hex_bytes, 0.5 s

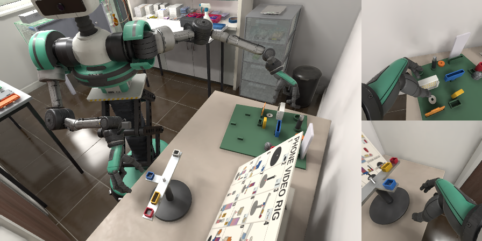R -248 638 403, 52 82 -25, -43 0 -90, 72, tips 15 3 124, 24 90 126, 6 91 125, -10 40 66, -21 39 60. L 393 626 744, -21 87 -46, -91 0 41, 54, tips 14 -7 127, 19 -89 128, 4 -64 117, -9 -40 65, -21 -39 58. Base. Camera 721, -8 68 73, 99 12 0

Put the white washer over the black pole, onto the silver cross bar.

8008008008008008003F68008008008008008008008008008008008008008008008008008008008008000007FD8277F08067FF7FD80277E803800800800800800800800800800
